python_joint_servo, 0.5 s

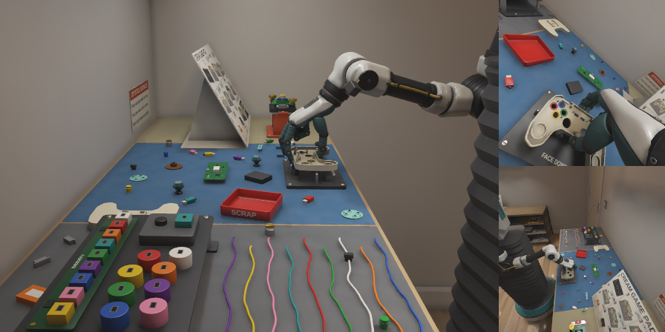R joints 1 9 105 3 -70 11, 451 -290 51, -1 0 -100, 99 -14 -1, 52, tips 15 13 125, 24 80 125, 6 80 125, -10 43 56, -22 41 51. Torso joints 438. Base. Camera 730 753 372, -13 -94 -31, -99 14 0
arm.servo_j([0.020, 0.162, 1.839, 0.049, -1.224, 0.188])
arm.gripper.move(0.052)
arm.move_thumb(0.015, 0.013, 0.125)
arm.move_index(0.024, 0.080, 0.125)
arm.move_middle(0.006, 0.080, 0.125)
arm.move_ring(-0.010, 0.043, 0.056)
arm.move_little(-0.022, 0.041, 0.051)
torso.move(0.438)
base.move(0.000, 0.000, 0.000)

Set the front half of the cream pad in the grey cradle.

arm.servo_j([0.015, 0.157, 1.813, 0.044, -1.192, 0.186])
arm.gripper.move(0.038)
arm.move_thumb(0.016, 0.040, 0.120)
arm.move_index(0.022, 0.066, 0.123)
arm.move_middle(0.006, 0.066, 0.122)
arm.move_ring(-0.011, 0.043, 0.055)
